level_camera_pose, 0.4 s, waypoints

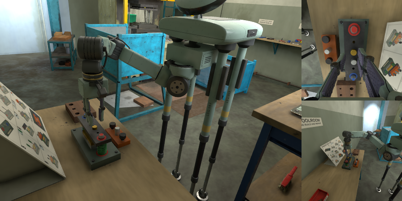R -171 385 609, 0 100 0, -81 0 -58, 30. Base. Camera 523, 3 44 90, 100 -7 0
R457596402500600500419500442030 B500500500

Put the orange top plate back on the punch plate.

R470596415500600500418500442039
